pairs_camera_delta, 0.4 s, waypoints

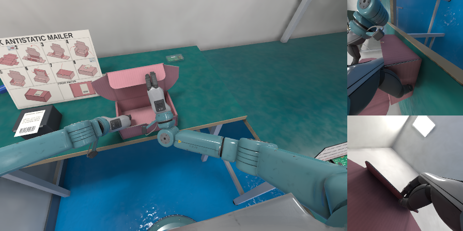R -89 -135 554, -28 -81 52, -3 -53 -84, 4, tips 15 40 124, 21 59 126, 3 59 126. L -227 24 648, -29 -10 95, -94 24 -26, 5, tips 15 -34 124, 21 -54 125, 3 -54 125. Base. Head -14 52. Camera 547, 0 -62 -78

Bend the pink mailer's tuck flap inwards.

R: position x=+5 y=+17 z=-17 rotation rx=-2.2 ry=+0.4 rz=-0.3 grip=+10 thumb thumb_x=+0 thumb_y=-9 thumb_z=+0 index index_x=+0 index_y=+5 index_z=-1 middle middle_x=+0 middle_y=+6 middle_z=-1 | L: position x=+3 y=-3 z=-22 rotation rx=+1.2 ry=-0.3 rz=+0.3 grip=+1 thumb thumb_x=+0 thumb_y=+1 thumb_z=+0 index index_x=+0 index_y=-1 index_z=+0 middle middle_x=+1 middle_y=-1 middle_z=+0 | base forward=+0 left=+0 turn_left=+0.0
